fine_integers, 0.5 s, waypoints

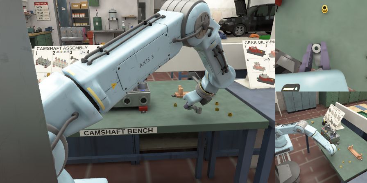R 564 -423 48, 50 35 -79, 58 -81 0, 18. Base. Camera -208 -170 395, 94 -4 -34, -5 -100 -2
56423,-42329,4791,-26729,-8559,-9083,1824,0,0,0

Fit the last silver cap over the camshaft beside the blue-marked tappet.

64727,-30317,16490,-28849,-4115,-9277,1038,0,15,1
